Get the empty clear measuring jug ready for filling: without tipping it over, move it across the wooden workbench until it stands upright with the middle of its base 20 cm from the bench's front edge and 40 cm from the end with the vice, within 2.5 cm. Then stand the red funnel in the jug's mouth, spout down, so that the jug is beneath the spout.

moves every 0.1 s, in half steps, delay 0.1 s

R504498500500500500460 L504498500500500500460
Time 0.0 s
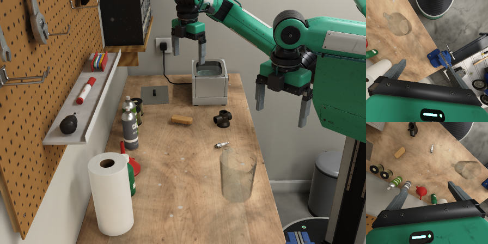C531 R498630576501600501570500428110e531606657 L552624467500600499569500428110e644585454

R496506496500502502460 L504506506502498500460
R485520491498508506460e486520495 L503520514506494498460
R469538484495514512472e474540492 L502538524512490495472
R453556477493520516500e469552490 L500552534516486493500
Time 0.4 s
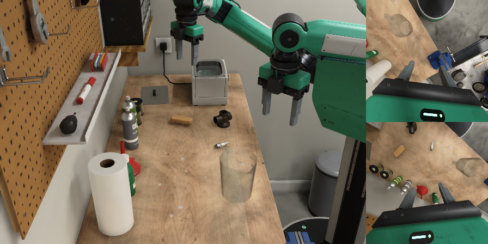C531 R495635574496600499566502425050e528611656 L552629469502600504572502431048e643587453

R444566472493524520500e469556490 L499564542518484493500
R440570472491526521500e475546488 L501572546521482491500
R440572470491526521500 L503574548523480491500
R438572470491528521500 L503574550525480492500
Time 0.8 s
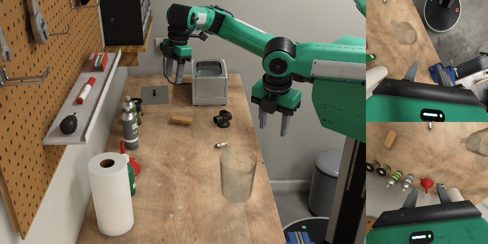C531 R481650568482598495550505414050e523620655 L551644479506598519581506442048e639594449

R438572470490528523500 L501574550525480492500
R438572470490526523500e481522481 L499574550523480491500e481544485
R436574472491526521500 L499574550523480491500e481544487
R436574472491526521500 L499574550523480491500e481550485
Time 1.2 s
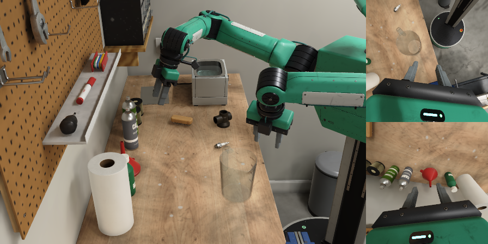C531 R465668561464593495528506404050e520624651 L550662491509592539590509458048e636603445

R438572472490526523500e476520464 L501574550525480492500e481556483
R440570470490526523500e475522460 L501572548525480492500e483556485
R442568472491526521500 L499568546522480493500
R444562474493524520500 L499560542518484493500
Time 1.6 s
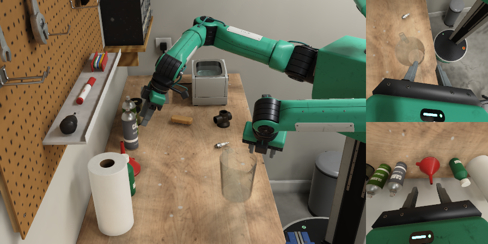C531 R453682556451587498511503401050e515628644 L549676500508584553595509472048e633614441

R455552479493520518500 L500548532514486495500
R469538484495514514500 L500534524512490497500
R483520491495508508500 L503520516508494499500
hold
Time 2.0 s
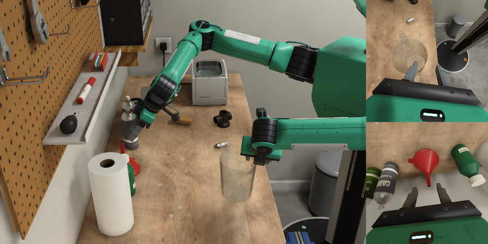C531 R445691552443582500499500400050e513629637 L549685506506579561598508480048e631621440

hold
hold
hold
hold
R506494500 L504496498
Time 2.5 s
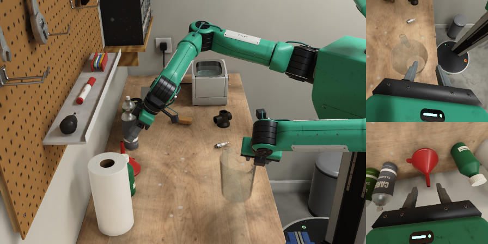C531 R445691552443582500499500400050e513629637 L549685506506579561598509480048e631621440

R506494500
hold
hold
hold
R490514499 L503512510
